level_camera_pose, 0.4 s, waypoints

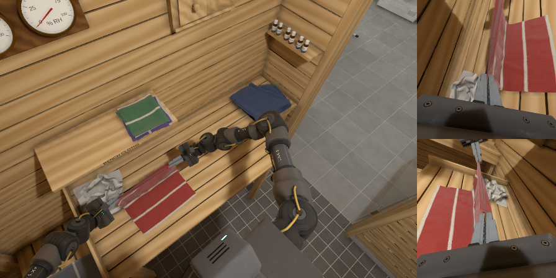R -155 1025 505, -85 39 -34, -52 -54 67, 2. L -387 1022 322, 26 64 72, 51 54 -67, 2. Base. Camera 1189, 2 85 53, 100 -2 0
R461756376415539466448446567002 L403755330526564572551554433002 B500500500

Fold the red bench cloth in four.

R462757376415540466449446567000 L404756330525565572551554434000 B500500501
